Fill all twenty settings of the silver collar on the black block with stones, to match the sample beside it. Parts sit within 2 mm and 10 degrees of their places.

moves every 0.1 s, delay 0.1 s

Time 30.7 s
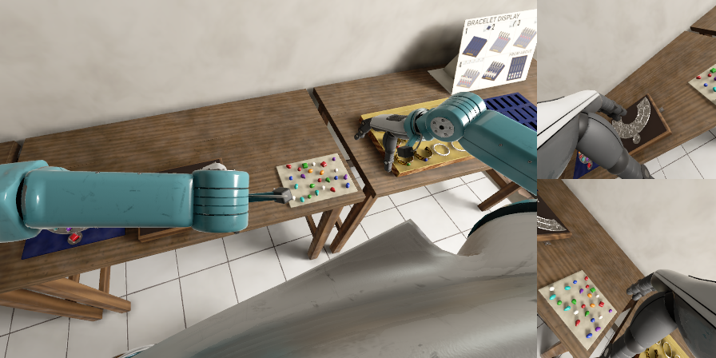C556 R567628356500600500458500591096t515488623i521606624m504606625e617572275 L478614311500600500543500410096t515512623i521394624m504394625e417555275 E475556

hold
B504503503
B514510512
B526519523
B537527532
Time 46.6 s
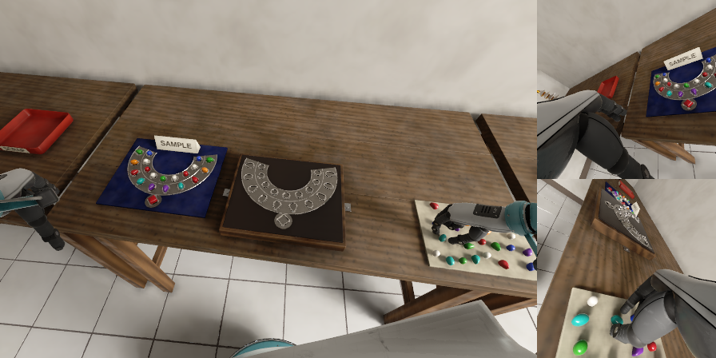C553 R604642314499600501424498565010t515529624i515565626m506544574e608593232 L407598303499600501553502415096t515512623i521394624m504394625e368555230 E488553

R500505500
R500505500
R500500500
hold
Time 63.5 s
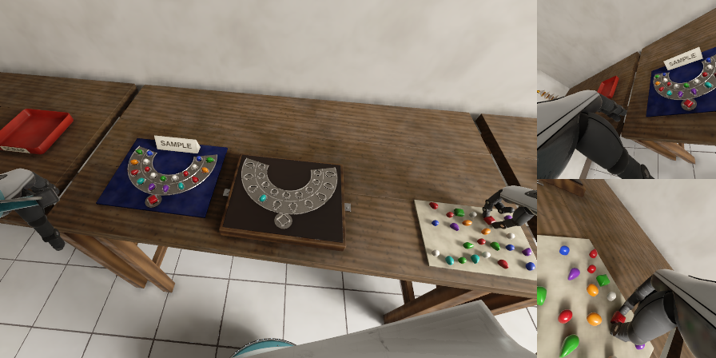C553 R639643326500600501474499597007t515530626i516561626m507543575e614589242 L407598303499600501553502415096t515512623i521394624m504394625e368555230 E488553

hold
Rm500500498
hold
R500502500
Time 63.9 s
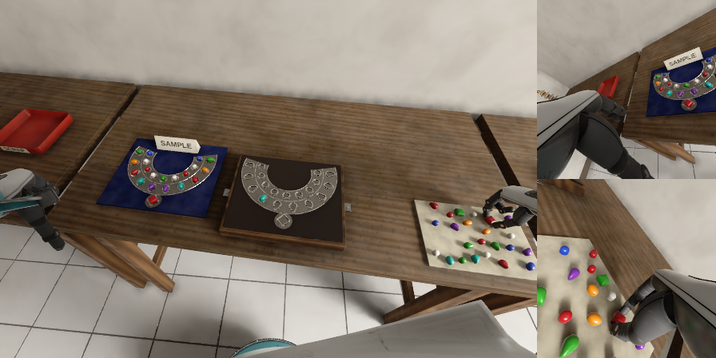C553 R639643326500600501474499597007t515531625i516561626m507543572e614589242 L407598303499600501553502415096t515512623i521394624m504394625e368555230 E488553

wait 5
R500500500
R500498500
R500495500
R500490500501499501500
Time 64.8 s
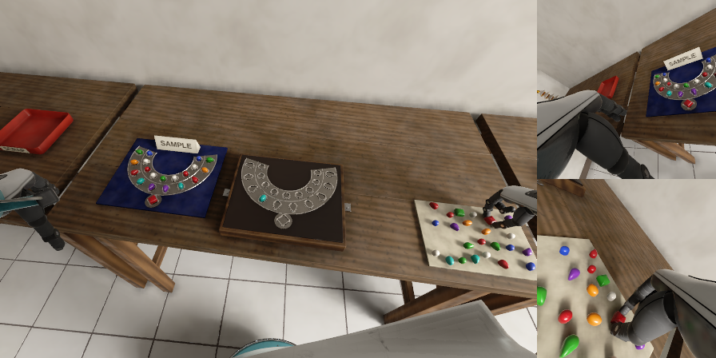C553 R639642326500600501474499597007t515531625i516561626m507543572e614588241 L407598303499600501553502415096t515512623i521394624m504394625e368555229 E488553

R499486500
R496486501500498500500
R492490500500497500500
R481493500500496500500
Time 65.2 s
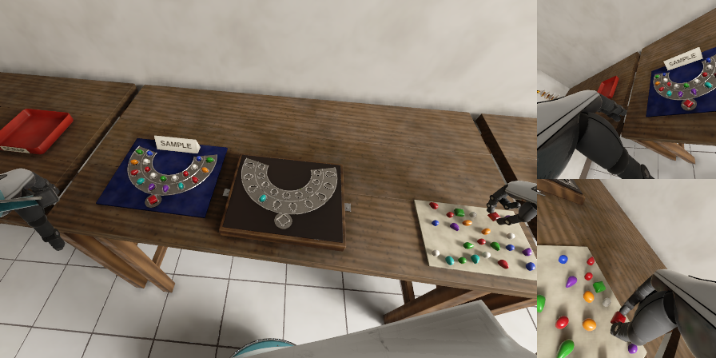C553 R637637326499600502471498596007t515531625i516561626m507543572e615587240 L407598303499600501553502415096t515512623i521394624m504394625e368555230 E488553

R466494499500496500500
R453493498500496500500
R446491498500497500500
R443490499500497500500
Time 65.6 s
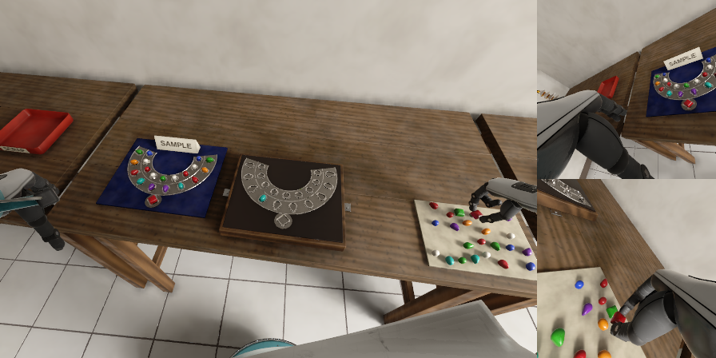C553 R620634325500600502466498594007t515531625i516561626m507543572e612590234 L407598303499600501553502415096t515512623i521394624m504394625e368555230 E488553

R442489499500496501500
R442490498500496501500
R442490498500496501500
R442491499500497501500e488511504
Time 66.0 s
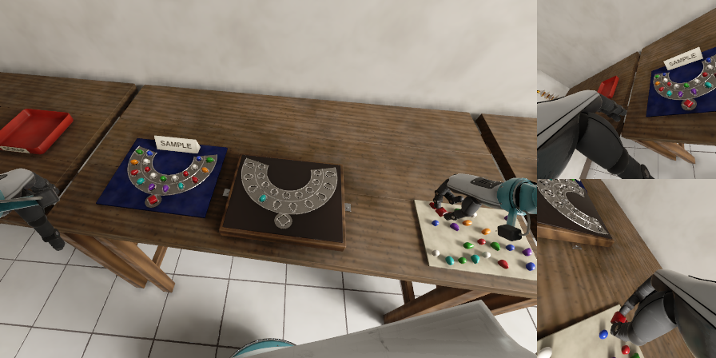C553 R595629325500600502461498592007t515531625i516561626m507543572e608593232 L407598303499600501553502415096t515512623i521394624m504394625e368555230 E488553

R443492499500497501500e486513507
R443495499500496501500e485513510
R443498499500496500500e483514512
R442500498500496500500
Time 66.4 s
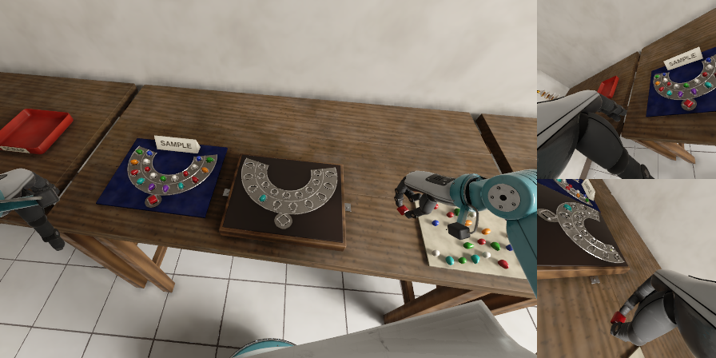C553 R571627324499600502457498590007t515531625i516561626m507543572e601599236 L407598303499600501553502415096t515512623i521394624m504394625e368555230 E488553

R442500498500496500500
R443500499500496501500
R443500499500497501500
R443500499500497501500
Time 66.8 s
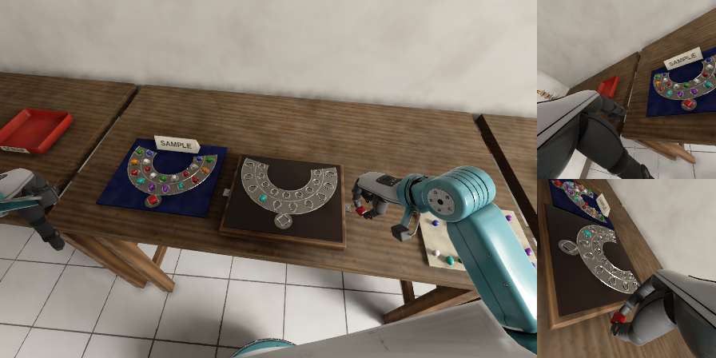C553 R547627324499600501452498588007t515531625i516561626m507543572e591605243 L407598303499600501553502415096t515512623i521394624m504394625e368555230 E488553

R442499498500496500500e463514517
R442500498500496500500
R442500499500496501500
R448502499500497501500
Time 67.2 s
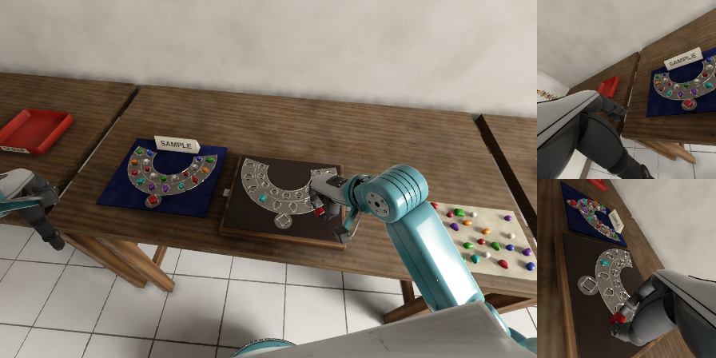C553 R523627323499600501448498585007t515531625i516561626m507543572e576610250 L407598303499600501553502415096t515512623i521394624m504394625e368555230 E488553

R457503499500497500500e480503515
R470506499500497500500e493500514
R483508500e499499507
R491508499500498501500e499500500
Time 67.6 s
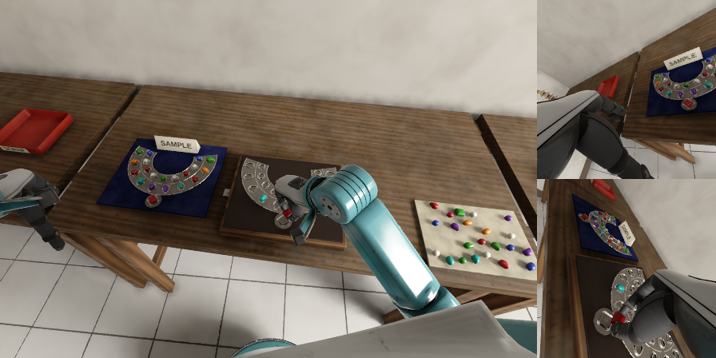C553 R509630323500600501445499583007t515531625i516561626m507543572e570610255 L407598303499600501553502415096t515512623i521394624m504394625e368555230 E488553

hold
hold
hold
hold
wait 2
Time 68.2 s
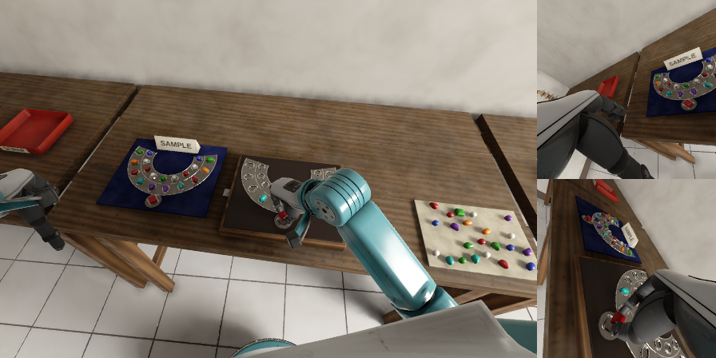C553 R508631323499600501444498583007t515531625i516561626m507543572e570611255 L407598303499600501553502415096t515512623i521394624m504394625e368555230 E488553

hold
R500504500500499500500
R500508500500498500500
R501509500500497500500
R501507500
R500505500500499500500
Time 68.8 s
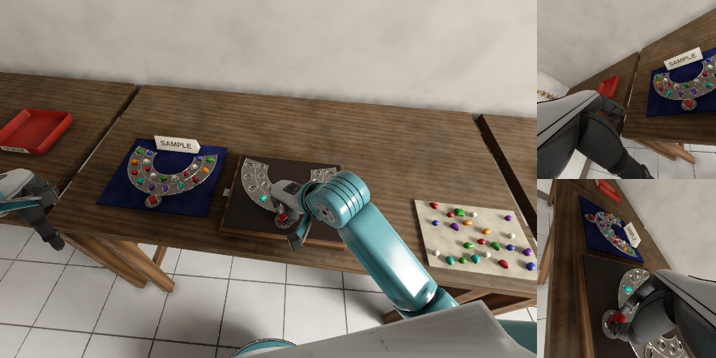C553 R509634323499600501441498581007t515531625i516561626m507543572e571610254 L407598303499600501553502415096t515512623i521394624m504394625e368555230 E488553

R500505500500499500500
R500504500
R500503500
hold
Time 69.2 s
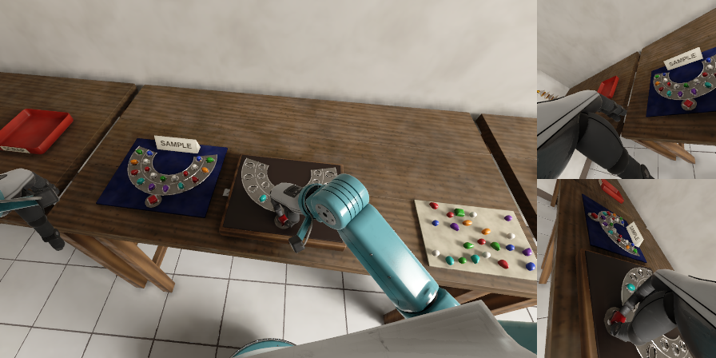C553 R509635323499600501440498580007t515531625i516561626m507543572e572610254 L407598303499600501553502415096t515512623i521394624m504394625e368555230 E488553

hold
Rt500502500i500499500
R500500500t501500500i500499500
Rt500499500i500501500
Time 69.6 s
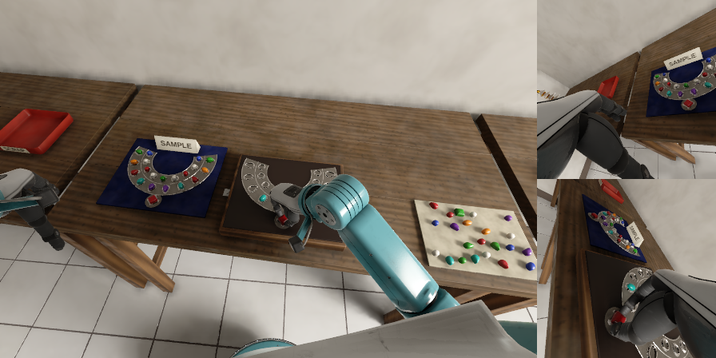C553 R509635323499600501440498580007t515531625i516562626m507543572e572610254 L407598303499600501553502415096t515512623i521394624m504394625e368555230 E488553

R500499500t500498500i500502500
R500496500t500497500i500503500
R500492500t500497500i500503500
R504486501t500497500i500504500m500500501
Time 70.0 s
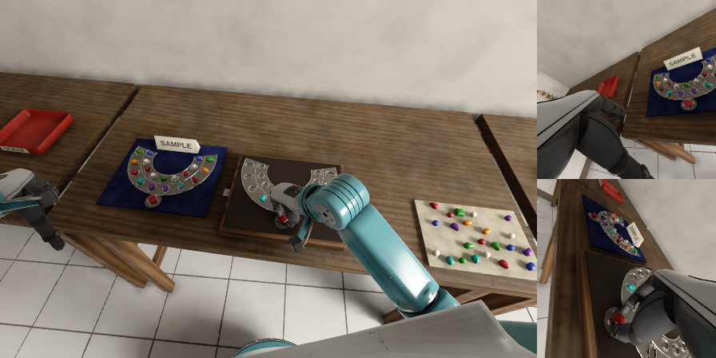C553 R509634323499600501440498580010t515528625i516564626m507543572e572610255 L407598303499600501553502415096t515512623i521394624m504394625e368555230 E488553

R511481502500501500500
R526477503500502500500m500500502
R541477503500504500500i499501500
R550482503500505499500
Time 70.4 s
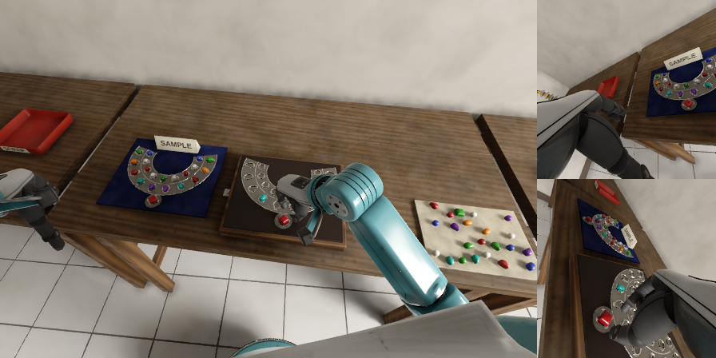C553 R516626323498600502442498582014t515526625i516567626m507543574e578609256 L407598303499600501553502415096t515512623i521394624m504394625e368555230 E488553

R553486502500505499500
R554490500499506500500
R555492498499507500500t500501500
R555494495500508500500e528488475
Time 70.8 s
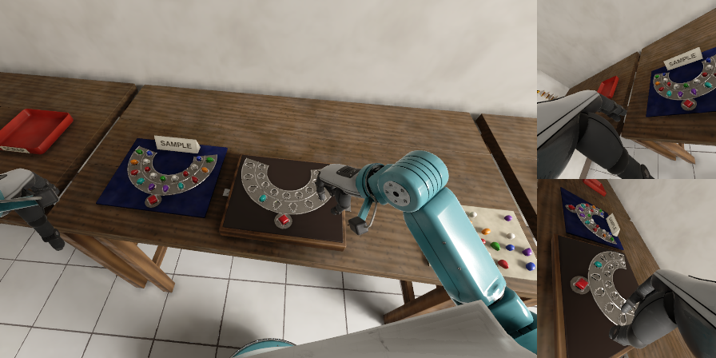C553 R538620324499600501449498586014t515526625i515567626m507543574e592604250 L407598303499600501553502415096t515512623i521394624m504394625e368555229 E488553

R555495493500509499500e524488471
R554498491500510499500e521488468
R554499489500511499500e517487466
R554502487500512500500e511488463
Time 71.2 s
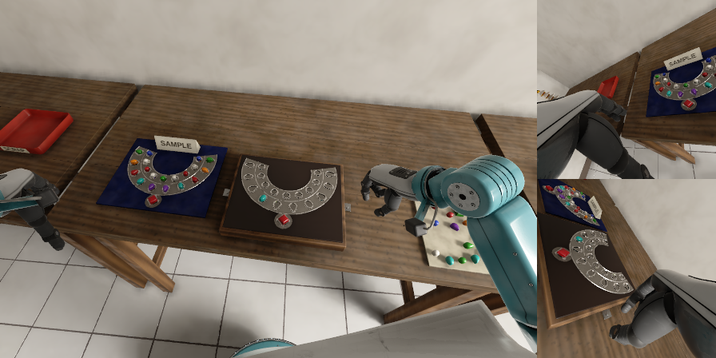C553 R561619321499600502461498592013t515527625i515567626m507543574e601599237 L407598303499600501553502415096t515512623i521394624m504394625e368555230 E488553

R553504485500512500500e505489462
R552506482500513499500
R551507480500514499500
R550510478499516499500
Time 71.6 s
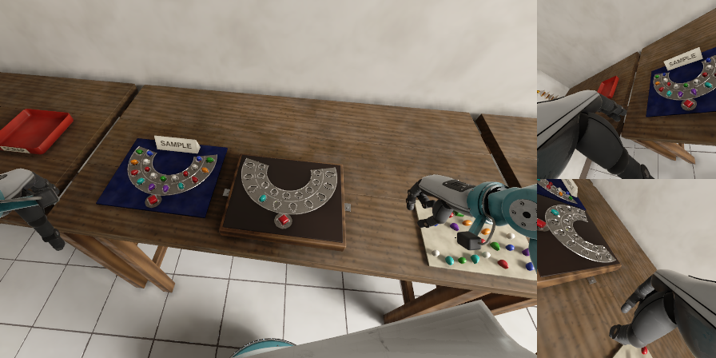C553 R583620314499600502478498598013t515527625i515567626m507543574e602595221 L407598303499600502553502415096t515512623i521394624m504394625e368555230 E488553

R549513477499517500500
R546517476500517499500
R542520476500516499500
R530521482500513499500
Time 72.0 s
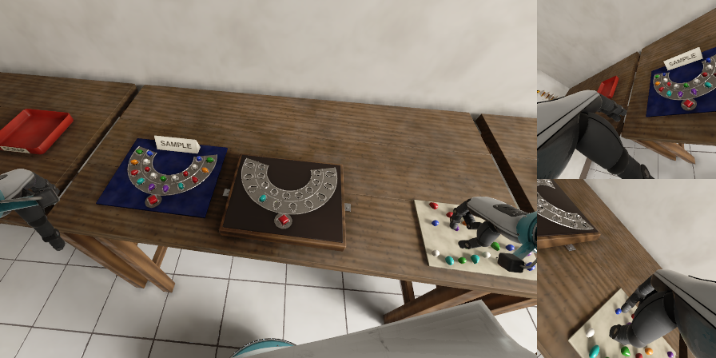C553 R603626304500600502502498600013t515527625i515567626m507543574e596592208 L407598303499600501553502415096t515512623i521394624m504394625e368555230 E488553

R517520489500510500500
R507513496
R501505499500502499500
hold
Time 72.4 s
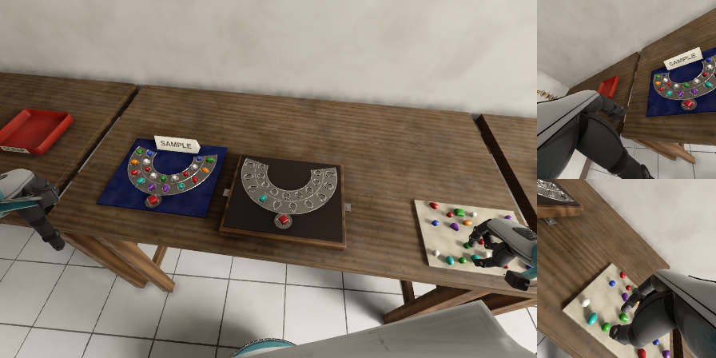C553 R610633300500600502514498599013t515527625i515567626m507543574e592593206 L407598303499600501553502415096t515512623i521394624m504394625e368555230 E488553

hold
hold
R500508501t500502500i500497500
R501516501
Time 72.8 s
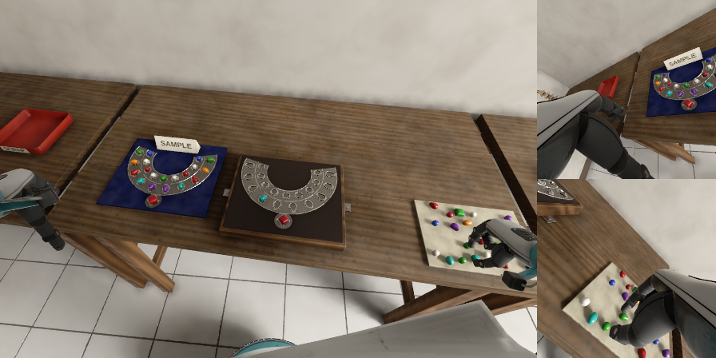C553 R610633300501600502514498599013t515527625i515567626m507543574e592594206 L407598303499600501553502415096t515512623i521394624m504394625e368555230 E488553

R501519501
R501517501
R500514500
R500510500
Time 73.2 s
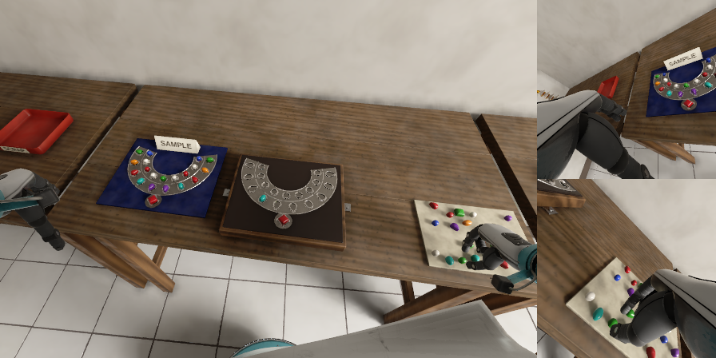C553 R610640300501600502514498599010t515529625i515564626m507543574e590595206 L407598303499600501553502415096t515512623i521394624m504394625e368555230 E488553

R500507500
R500504500
R500502500
hold
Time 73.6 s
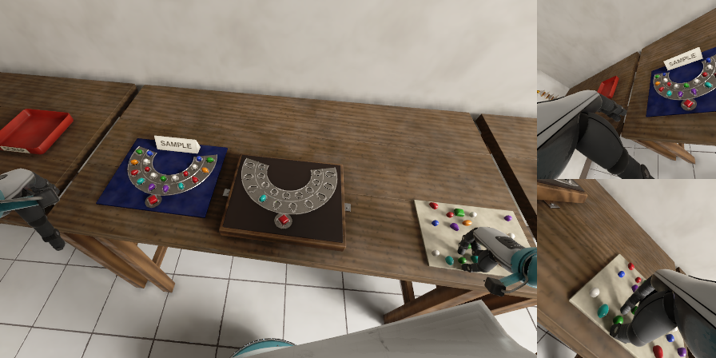C553 R610643300501600502514498599010t515529625i515564626m507543574e589595206 L407598303499600501553502415096t515512623i521394624m504394625e368555230 E488553

Rt500500499
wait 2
Rt500505500i501494500
Rt500504500
Rt500504500i501493499
Rt500504500i501493499
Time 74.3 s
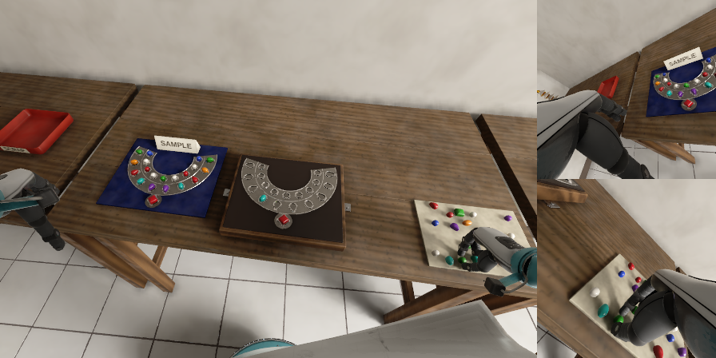C553 R610643300501600502514498599004t515532624i516559626m507543574e589595206 L407598303499600501553502415096t515512623i521394624m504394625e368555230 E488553

Rt500504500i500494500
Rt500501500i500499500
Ri500499499m500500499
R501502500m500500498
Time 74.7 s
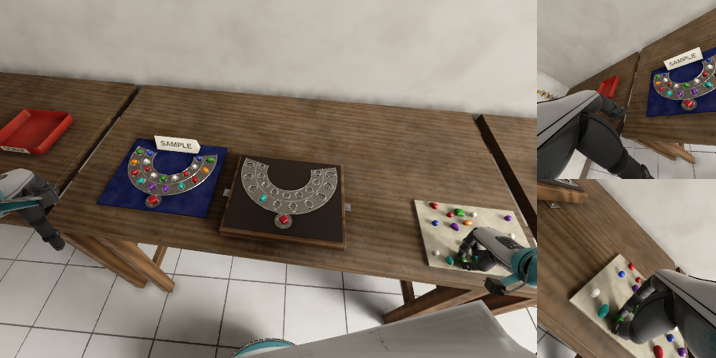C553 R610643300501600502514498599003t515532625i516558626m507543574e589595206 L407598303499600501553502415096t515512623i521394624m504394625e368555230 E488553

hold
R500502500
hold
R500500500
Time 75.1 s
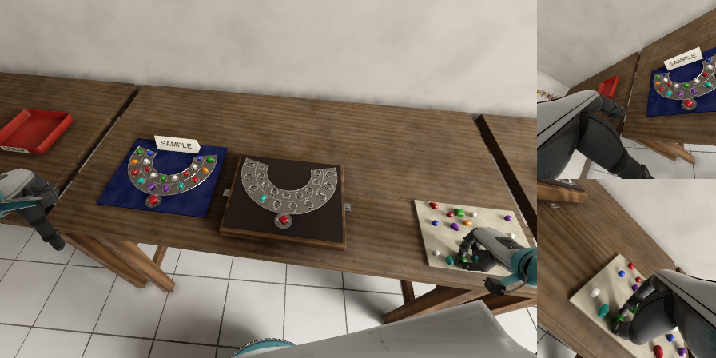C553 R610643300501600502514498599003t515532624i516558625m507543572e589595207 L407598303499600501553502415096t515512623i521394624m504394625e368555230 E488553

R500498500e498502501
R500495500
R500490500500499501500
R499486500500497501500t500502500i500498500
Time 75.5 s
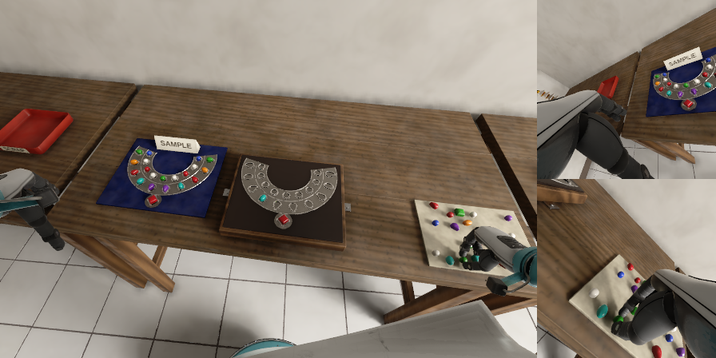C553 R610641300500600502514498599004t515532625i516558625m507543572e590595206 L407598303499600501553502415096t515512623i521394624m504394625e368555230 E488553

R497486502500495500500
R492490503500493500500t500503499
R482493507500492500500i500497499
R468493513500491500500
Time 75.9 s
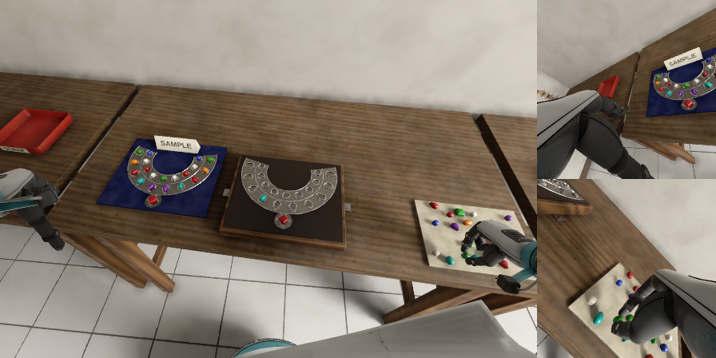C553 R606636302500600502504498600003t515533624i516558626m507543572e593594207 L407598303499600501553502415096t515512623i521394624m504394625e368555230 E488553

R456491518500491500500
R450489520500491500500
R447488521500491500500
R446488522500491500500e492517531
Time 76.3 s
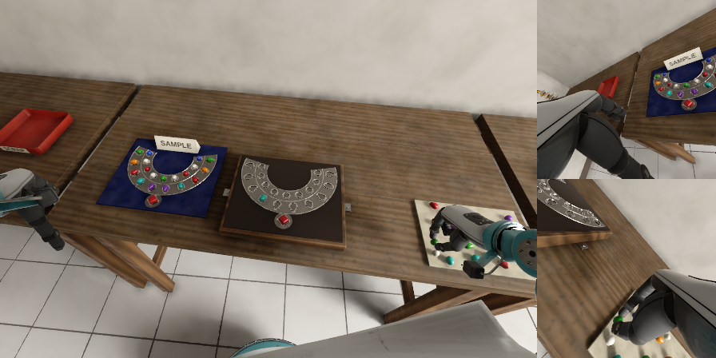C553 R587632310500600502491498600003t515533624i516557626m507543572e592598215 L407598303499600501553502415096t515512623i521394624m504394625e368555230 E488553

R446488522500491501500
R447488522500491501500
R447491522500491500500
R446495521500491500500
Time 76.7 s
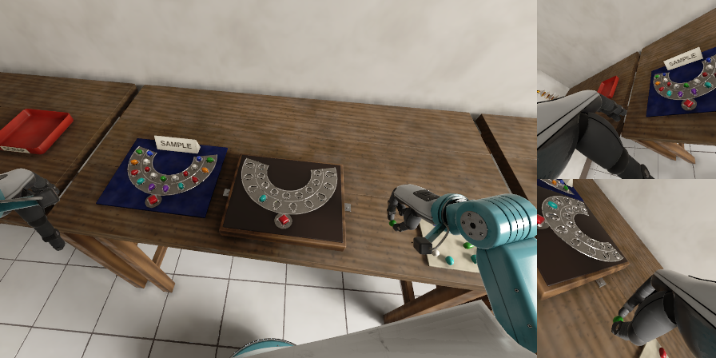C553 R564628319500600502479498598003t515533624i516557626m507543572e588605230 L407598303499600501553502415096t515512623i521394624m504394625e368555230 E488553

R446499521500492501500
R446500521500491501500
R446500522500491501500
R447499522500491500500e469507535
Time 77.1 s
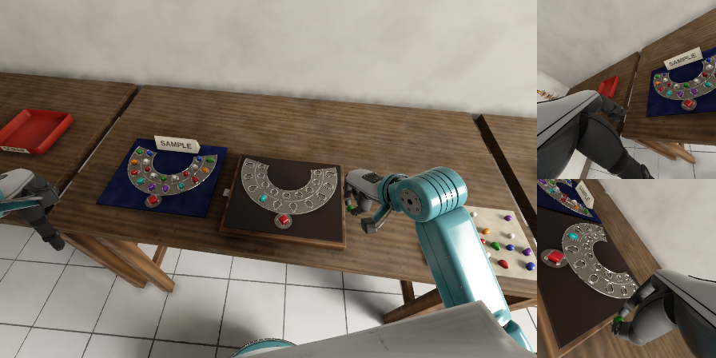C553 R541627328500600501466499594003t515533624i516557626m507543572e579610246 L407598303499600501553502415096t515512623i521394624m504394625e368555230 E488553

R447500521500491500500e470504534
R446500521501491501500e480498537
R451502520501492501500e486495535
R460504516500492501500e493493530
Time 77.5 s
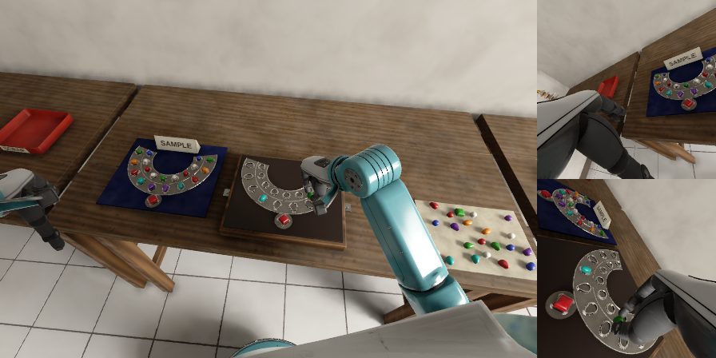C553 R520627337500600501455499589003t515533624i516557626m507543572e569609262 L407598303499600501553502415096t515512623i521394624m504394625e368555230 E488553

R472506511500493501500e499493522
R484508507500494501500
R492508503
hold
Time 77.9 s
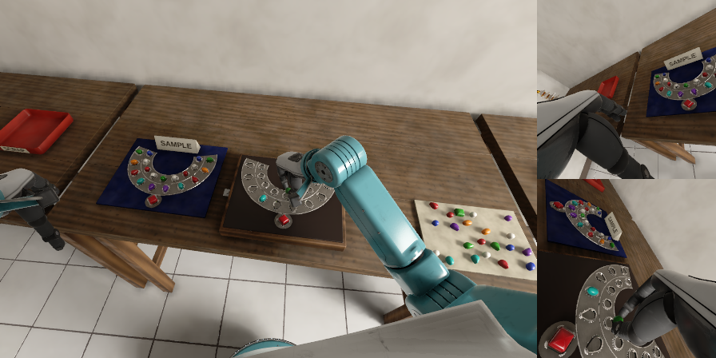C553 R511631340499600501448499585003t515533624i516557626m507543572e568608268 L407598303499600501553502415096t515512623i521394624m504394625e368555230 E488553

hold
hold
hold
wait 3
R500504500
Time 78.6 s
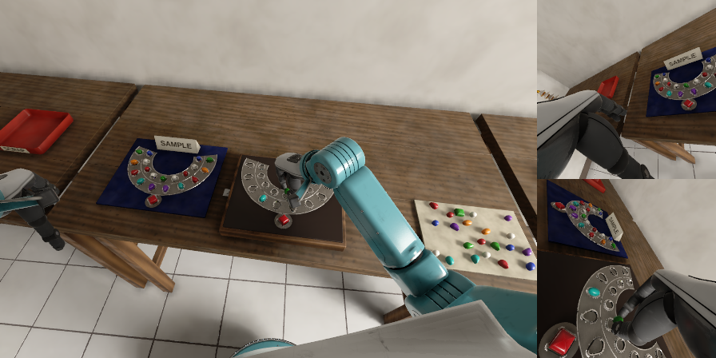C553 R511631340499600501448499585003t515533624i516557626m507543572e568608268 L407598303499600501553502415096t515512623i521394624m504394625e368555230 E488553

R500508500
R500509500
R500507500
R500506500
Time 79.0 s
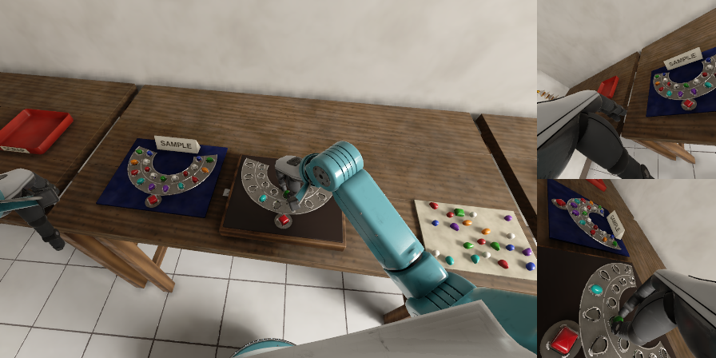C553 R511634340499600501448499585003t515533624i516557626m507543572e568608267 L407598303499600501553502415096t515512623i521394624m504394625e368555230 E488553

R500505500
R500504500
R500503500
hold
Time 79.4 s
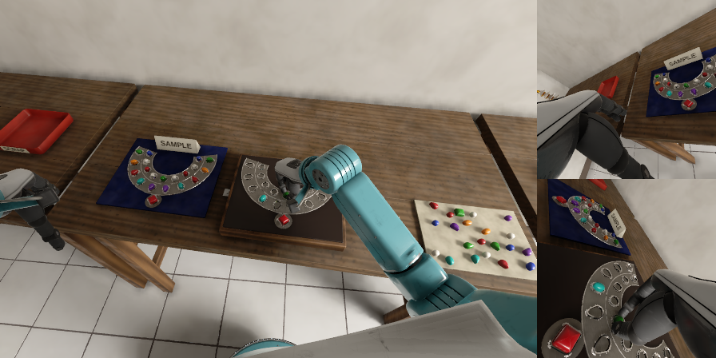C553 R511635340499600501448498585003t515533624i516557626m507543572e568608266 L407598303499600501553502415096t515512623i521394624m504394625e368555230 E488553

hold
R500501500i500498500
R500500500t500501500i500499500
Rt500499500i500501500
